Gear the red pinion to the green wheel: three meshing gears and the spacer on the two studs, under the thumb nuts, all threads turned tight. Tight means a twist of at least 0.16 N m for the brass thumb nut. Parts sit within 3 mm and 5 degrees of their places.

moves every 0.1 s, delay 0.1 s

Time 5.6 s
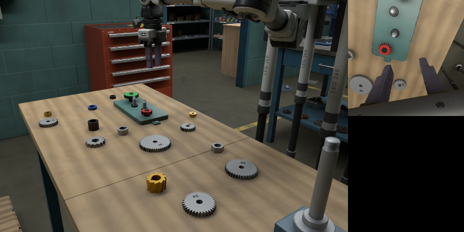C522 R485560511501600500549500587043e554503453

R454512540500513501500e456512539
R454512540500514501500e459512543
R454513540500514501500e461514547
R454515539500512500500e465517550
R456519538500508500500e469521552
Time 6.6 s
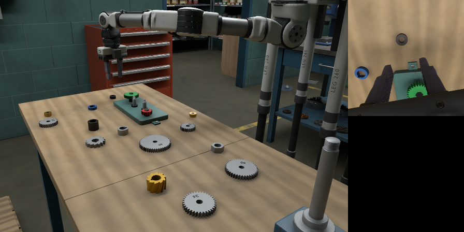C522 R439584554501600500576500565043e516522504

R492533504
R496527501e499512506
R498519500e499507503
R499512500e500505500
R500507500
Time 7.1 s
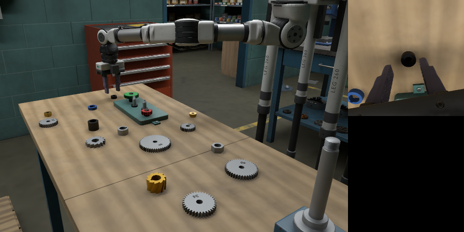C522 R436599556500600500576500565043e514531512

hold
hold
hold
R505499502
R512500504
R518500505
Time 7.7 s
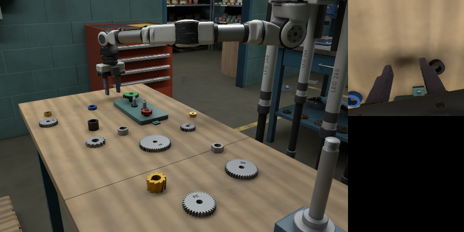C522 R437600556500600500576500566043e514532511

R522500506
R521500506
R518501505
R513501504e503495491
R508500502
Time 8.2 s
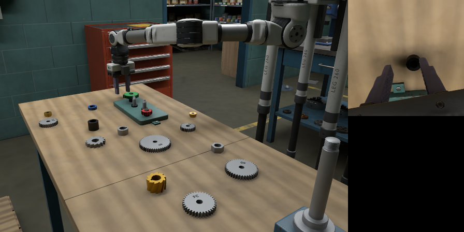C522 R446600559500600500575501566043e516530501

hold
R501500501
hold
hold
R500506501
R501511501
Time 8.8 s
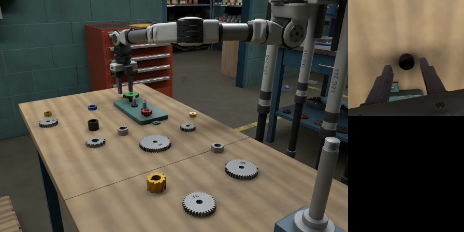C522 R449600560500600500575500566043e516529500

R501511501501501500500
R500509500
R500505500500500500500
hold
hold
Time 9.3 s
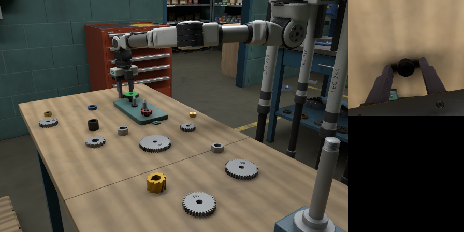C522 R449605560500600500576500565043e516532500

R500500500500500500460
R500500500500500500460
R500500500500500500460
hold
R500500500500500500460
hold
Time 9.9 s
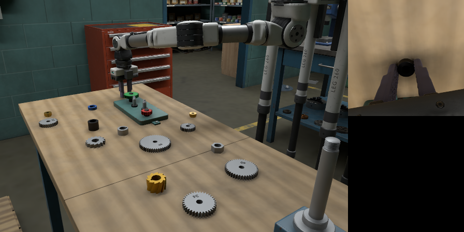C522 R450605560500600500576500565026e516532500

hold
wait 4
R500492500
R499482500
R499470500e502481498
R501461498
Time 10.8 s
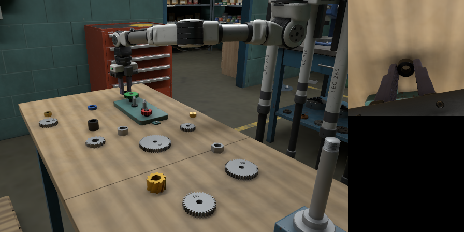C522 R449599560500600500576500565026e516531500

R504452490
R507451480
R512464464e515476467
R517480452
R519492448
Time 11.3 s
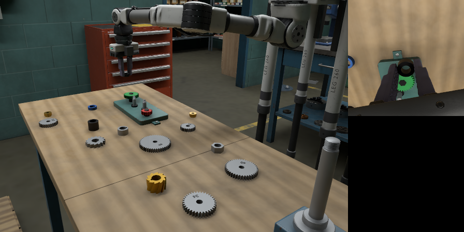C522 R452578551500600500576500565026e521518491

R519499450e524496457
R516501456e522497465
R514501463e520497472
R511502470
R508503476
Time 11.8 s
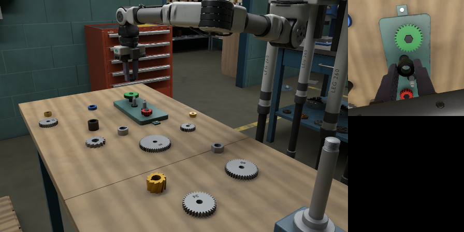C522 R462577524500600500576500565026e533515469

R505504484
R503504491
R502503496
hold
hold
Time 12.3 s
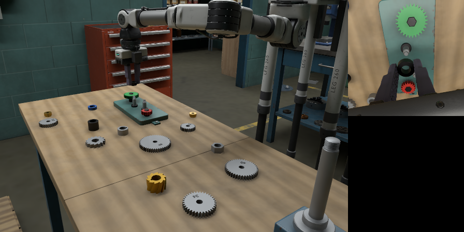C522 R464578518500600500576500565026e537516464

hold
R499508501
R499516501
R500521501e498508500
R500521502e499506500
R500517501e499507500
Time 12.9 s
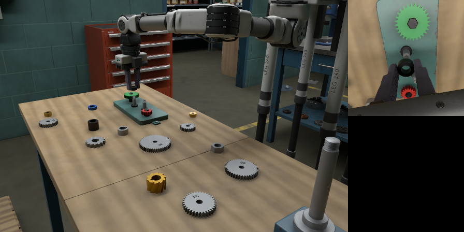C522 R464584518500600500576500565026e536519464

R500511500
R500505500
hold
R500500500
hold
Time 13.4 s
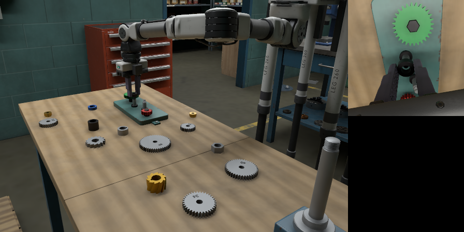C522 R464590519500600500576500565026e536521464

hold
R500501500
R500502500
R500504500
R500505500
R500505500
R500505500
